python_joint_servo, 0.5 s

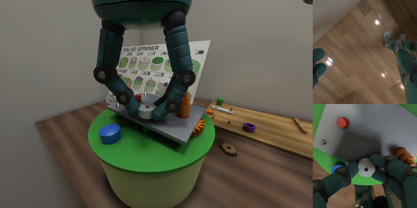R joints 92 42 -61 122 95 -98 -155, 324 -40 157, 0 1 -100, -28 -96 -1, 15, tips 0 -17 145, 12 15 146, -12 16 146. L joints 90 128 -55 127 -56 101 -63, 233 419 302, 1 0 -100, -1 -100 0, 112, tips 0 65 146, 12 -64 147, -12 -64 147. Torso joints 478. Base. Head -14 24. Camera 197 -22 216, 89 -22 -41, -24 -97 0
right.servo_j([1.599, 0.732, -1.067, 2.122, 1.664, -1.713, -2.698])
right.gripper.move(0.015)
right.move_thumb(0.000, -0.017, 0.145)
right.move_index(0.012, 0.015, 0.146)
right.move_middle(-0.012, 0.016, 0.146)
left.servo_j([1.575, 2.228, -0.969, 2.210, -0.974, 1.761, -1.105])
left.gripper.move(0.112)
left.move_thumb(0.000, 0.065, 0.146)
left.move_index(0.012, -0.064, 0.147)
left.move_middle(-0.012, -0.064, 0.147)
torso.move(0.478)
base.move(0.000, 0.000, 0.000)
head.move(-0.244, 0.421)

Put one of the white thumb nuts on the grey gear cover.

right.servo_j([1.608, 0.748, -1.083, 2.122, 1.669, -1.691, -1.835])
right.gripper.move(0.001)
right.move_thumb(0.000, -0.005, 0.140)
right.move_index(0.012, 0.008, 0.144)
right.move_middle(-0.012, 0.006, 0.142)
left.servo_j([1.575, 2.226, -0.968, 2.210, -0.974, 1.762, -1.104])
left.move_thumb(0.000, 0.066, 0.146)
left.move_middle(-0.012, -0.065, 0.147)
